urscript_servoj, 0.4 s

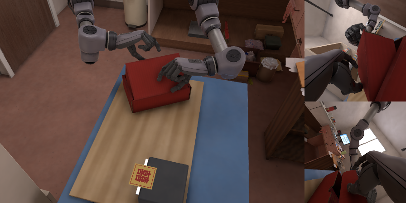R joints -8 -2 94 -102 80 57, 370 3 959, 41 63 -66, -29 78 56, 26, tips 16 19 124, 23 76 126, 5 44 74, -11 40 66, -27 38 59. L joints 26 2 46 -103 95 48, 489 26 923, 13 -68 -72, 40 70 -59, 27, tips 14 -18 124, 23 -76 126, 5 -43 74, -11 -40 66, -27 -38 59. Torso joints 549. Base. Camera 1060 -167 1515, -64 16 -75, 24 97 0
servoj([-0.1371, -0.0300, 1.6432, -1.7856, 1.4041, 1.0029]) # right
rq_move(186) # right
set_thumb([0.016, 0.019, 0.124]) # right
set_index([0.023, 0.076, 0.126]) # right
set_middle([0.005, 0.044, 0.074]) # right
set_ring([-0.011, 0.040, 0.066]) # right
set_little([-0.027, 0.038, 0.059]) # right
servoj([0.4482, 0.0368, 0.8046, -1.7981, 1.6576, 0.8457]) # left
rq_move(184) # left
set_thumb([0.014, -0.018, 0.124]) # left
set_index([0.023, -0.076, 0.126]) # left
set_middle([0.005, -0.043, 0.074]) # left
set_ring([-0.011, -0.040, 0.066]) # left
set_little([-0.027, -0.038, 0.059]) # left
set_torso([0.549])
set_base([0.000, 0.000, 0.0000])

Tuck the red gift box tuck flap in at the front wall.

servoj([-0.1294, -0.0319, 1.6325, -1.7856, 1.4045, 0.9968]) # right
rq_move(168) # right
set_thumb([0.013, 0.012, 0.125]) # right
set_index([0.023, 0.077, 0.126]) # right
servoj([0.4491, 0.0351, 0.7930, -1.7988, 1.6571, 0.8425]) # left
rq_move(164) # left
set_thumb([0.018, -0.010, 0.125]) # left
set_middle([0.005, -0.043, 0.075]) # left
set_base([0.000, 0.000, 0.0001])
